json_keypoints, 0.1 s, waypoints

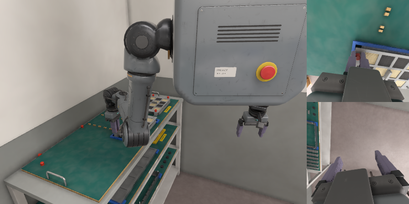R 283 -219 101, 20 0 -98, 1 -100 0, 94. L 365 461 62, 0 0 -100, 94 -35 0, 15. Base. Camera -570 177 656, 91 7 -41, 6 -100 -3
{"right": {"points": [259.2, -219.4, 218.9, 282.7, -162.4, 101.2, 283.4, -276.4, 101.3]}, "left": {"points": [364.7, 461.7, 182.2, 381.0, 455.3, 62.2, 348.6, 467.6, 62.2]}, "base": [0.0, 0.0, 0.000]}

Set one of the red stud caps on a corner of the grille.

{"right": {"points": [259.3, -218.7, 219.6, 282.8, -161.8, 101.9, 283.4, -275.8, 102.1]}, "left": {"points": [364.7, 461.2, 178.2, 385.7, 453.6, 58.2, 343.9, 469.4, 58.2]}}
